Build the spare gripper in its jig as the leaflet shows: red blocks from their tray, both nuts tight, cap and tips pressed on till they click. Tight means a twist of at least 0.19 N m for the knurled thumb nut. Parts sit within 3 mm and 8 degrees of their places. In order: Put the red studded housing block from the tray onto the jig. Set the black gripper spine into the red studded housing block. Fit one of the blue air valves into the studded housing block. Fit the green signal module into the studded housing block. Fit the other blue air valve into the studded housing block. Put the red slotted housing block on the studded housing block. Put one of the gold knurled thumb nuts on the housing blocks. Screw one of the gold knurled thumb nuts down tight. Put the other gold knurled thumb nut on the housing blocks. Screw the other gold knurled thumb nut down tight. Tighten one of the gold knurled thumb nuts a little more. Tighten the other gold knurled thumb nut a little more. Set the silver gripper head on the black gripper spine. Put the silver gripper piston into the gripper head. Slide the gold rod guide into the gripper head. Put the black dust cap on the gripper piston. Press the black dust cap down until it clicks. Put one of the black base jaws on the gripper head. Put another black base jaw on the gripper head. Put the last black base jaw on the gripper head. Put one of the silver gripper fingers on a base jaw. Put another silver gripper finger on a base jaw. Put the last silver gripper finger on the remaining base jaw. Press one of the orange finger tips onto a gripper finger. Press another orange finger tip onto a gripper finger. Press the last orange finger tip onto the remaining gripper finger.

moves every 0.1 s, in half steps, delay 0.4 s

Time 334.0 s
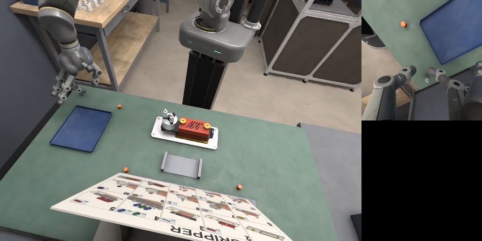C554 R410636394500600499421500439026t500474676i530624657m500524678r470622659e473496415

R488504506500510503500
R497500500
hold
hold
R499500502
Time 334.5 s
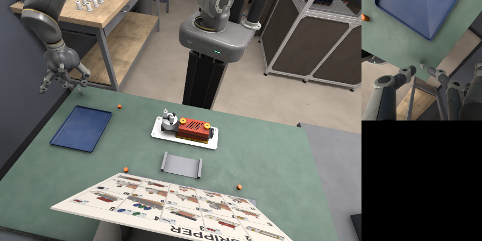C554 R398640399500600500404500471026t500474676i530624657m500524678r470622659e468503413

hold
hold
R501500498
hold
hold
hold
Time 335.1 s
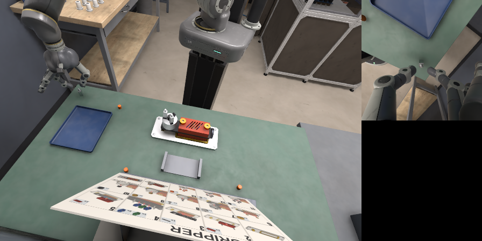C554 R397640399500600500404500471026t500474676i530624657m500524678r470622659e468503413

hold
R502500501
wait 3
R502504501
R500512503500498500500
R500522503
R502530501500498500500
R502532501
R500530500
R500524500
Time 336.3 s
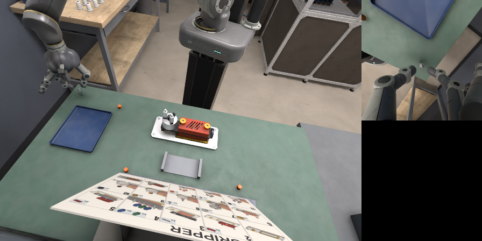C554 R398642399500600500405500470026t500474676i530624657m500524678r470622659e467504413

R500516500
hold
hold
hold
Rt500506500m500491500r500503498
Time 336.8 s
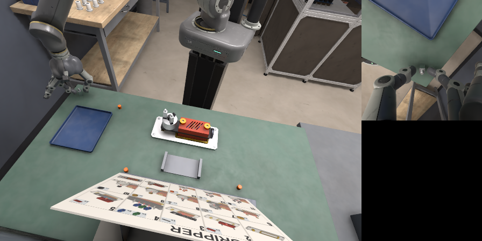C554 R398649399500600500405500469026t500474676i530624657m500524678r470622659e464508412

Rm500489500
Rt500506500m500494500
Rt500506500m500495500
Rt500506500
Rt500505498i500498502m500490496r500498502
